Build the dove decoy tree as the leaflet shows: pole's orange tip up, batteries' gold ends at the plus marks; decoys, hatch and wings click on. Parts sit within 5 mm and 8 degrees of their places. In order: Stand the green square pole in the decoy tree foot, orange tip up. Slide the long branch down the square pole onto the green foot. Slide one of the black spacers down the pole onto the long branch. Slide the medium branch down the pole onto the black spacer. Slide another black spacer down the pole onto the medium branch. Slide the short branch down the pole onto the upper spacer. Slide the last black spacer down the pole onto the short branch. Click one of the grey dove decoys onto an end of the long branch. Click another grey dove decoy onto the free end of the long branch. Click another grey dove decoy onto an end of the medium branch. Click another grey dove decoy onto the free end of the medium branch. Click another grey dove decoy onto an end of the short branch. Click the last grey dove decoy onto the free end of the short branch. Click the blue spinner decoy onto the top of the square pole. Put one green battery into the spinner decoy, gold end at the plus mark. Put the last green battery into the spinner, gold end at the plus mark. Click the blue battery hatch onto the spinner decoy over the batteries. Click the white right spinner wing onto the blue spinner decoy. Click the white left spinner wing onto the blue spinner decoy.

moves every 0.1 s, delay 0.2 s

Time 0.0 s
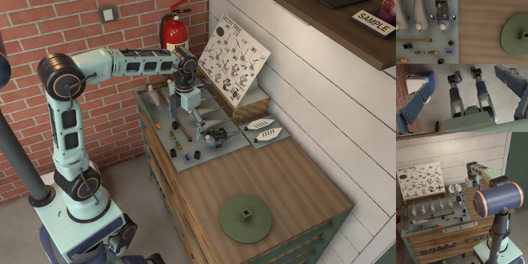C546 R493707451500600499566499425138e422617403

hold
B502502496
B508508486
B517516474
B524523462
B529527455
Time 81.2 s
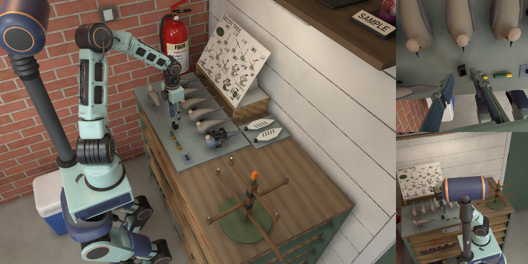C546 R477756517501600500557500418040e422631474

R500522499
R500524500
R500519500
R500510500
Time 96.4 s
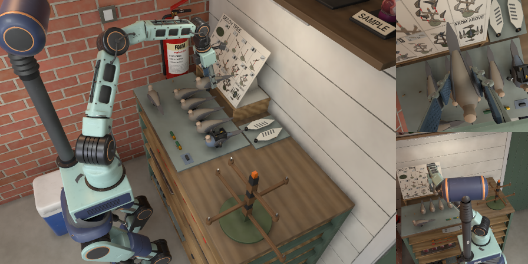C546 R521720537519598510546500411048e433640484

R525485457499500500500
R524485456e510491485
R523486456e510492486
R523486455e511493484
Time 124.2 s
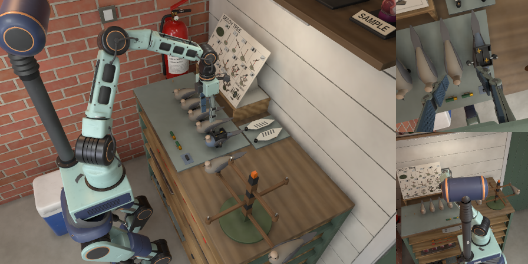C546 R514738509503600493546493412068e435640483

R492512539504501501500
R495512528503501501500
R498508513
R499502504
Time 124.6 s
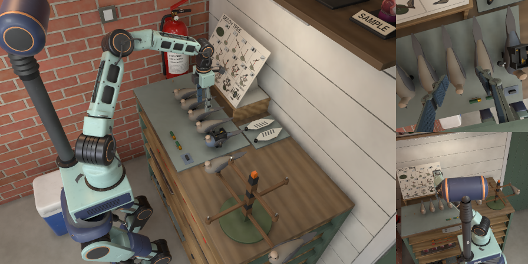C546 R510743528501600498545498411068e437646489

hold
R501500500501500500500
R501502500
R500510500
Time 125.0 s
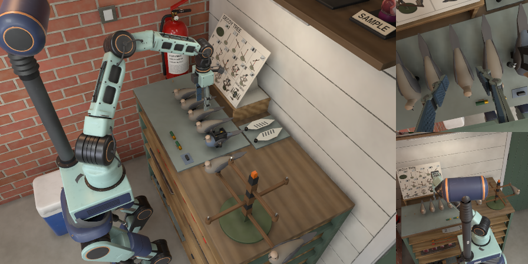C546 R509744530501600499545499411068e437646489

R500520500e500508507
R501529500e502512509
R501533500e504513509
R501527499e503510507
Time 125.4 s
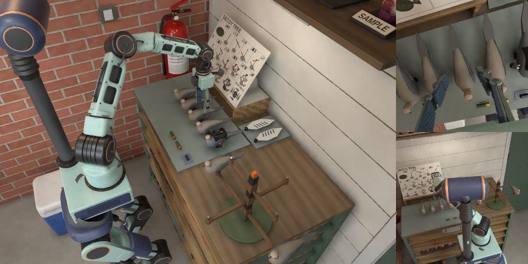C546 R510750530501600499545499410068e438650492

R500518500
R499509500
hold
hold
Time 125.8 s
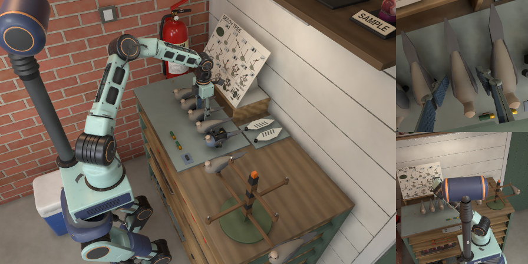C546 R510761530501600499545499411068e439653494

hold
R501500500500500500460
R500500500500500500460
R500500500500500500460
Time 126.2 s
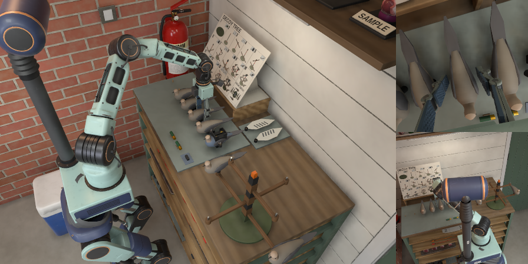C546 R510761530501600499545499411068e439653494

R500499500500500500460
R500500500500500500490
R500500500500500500490
R500500500500500500490
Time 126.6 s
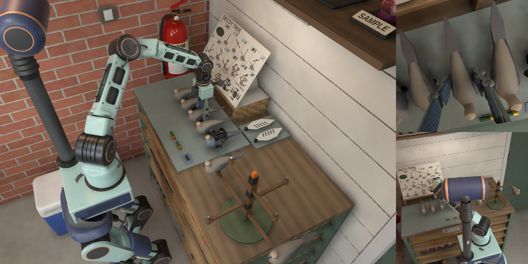C546 R510761530501600499545499411048e439653494

hold
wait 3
R500486500
R501471498500498500500
R504462488500493500500
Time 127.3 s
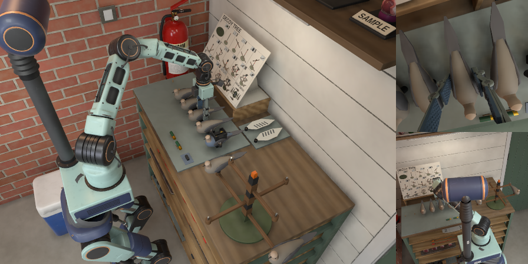C546 R510761530501600499545499411048e439652493

R508460478500488500500
R510462468500485500500e501476476
R511467461500485500500e501478476
R511472458499486501500
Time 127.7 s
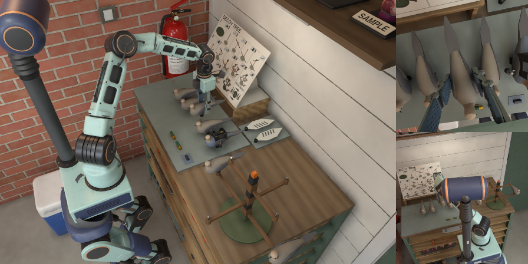C546 R513742521501600500559499419048e438642484

R511474455499486500500
R510477454499487500500
R508478453499487500500
R508480452499487500500
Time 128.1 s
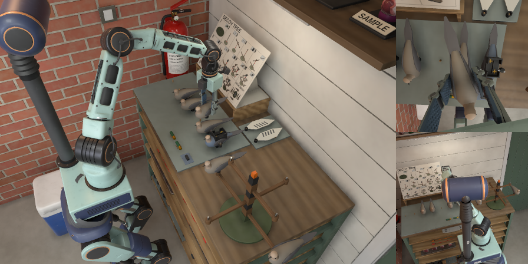C546 R517731504501600500573499432048e439632472

R507481451500487500500e500486474
R506483451500487501500
R505484450499486500500
R504485450499486500500
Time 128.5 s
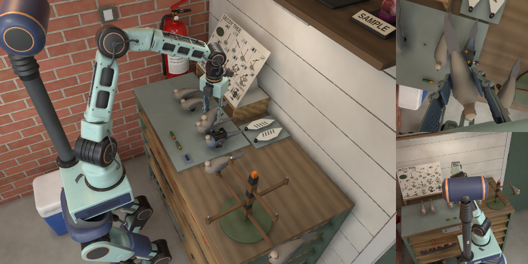C546 R520723482501600500585500448048e439625459

R503485451499487500500
R502486450499487500500
R501488449499487500500
R500489449499487500500
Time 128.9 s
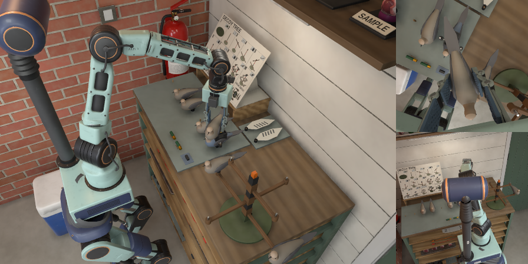C546 R522716460501600500594499467048e438620446

R499490449499487500500
R498490448499486500500
R497492448500486500500
R496493448500486500500
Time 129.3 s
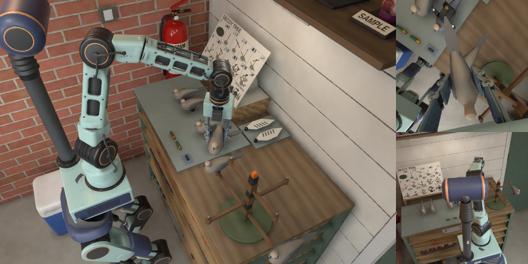C546 R521711434500600500599500490048e436618436

R494495448499486500500
R493497447499486500500e500499493
R492499449499485500500
R491502450499485500500
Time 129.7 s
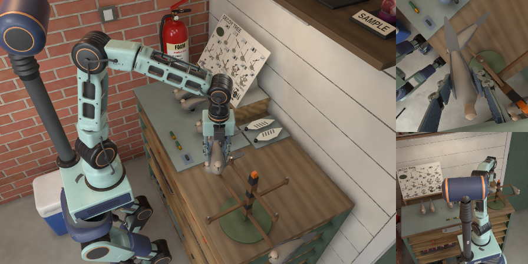C546 R519709414500600500600500509048e435617431

R490505449499484500500
R489512451499483500500
R489518456499483500500
R492521471499486500500
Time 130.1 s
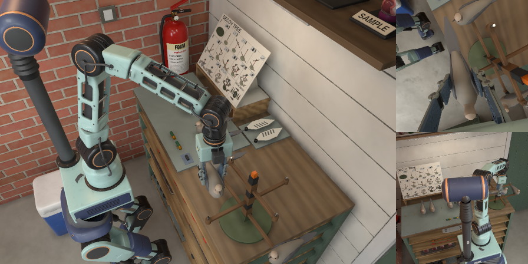C546 R514710391500600500595500532048e439618428

R495521485499490500500
R498514494499494500500
hold
hold
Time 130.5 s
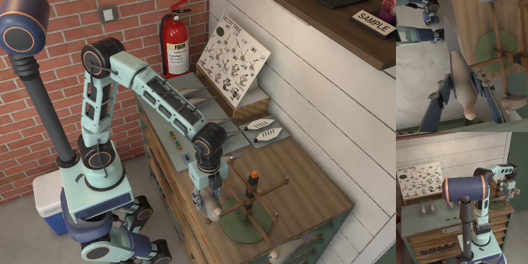C546 R511719380499600500587501549048e444619428

hold
R500508500
R500515500
R501517501
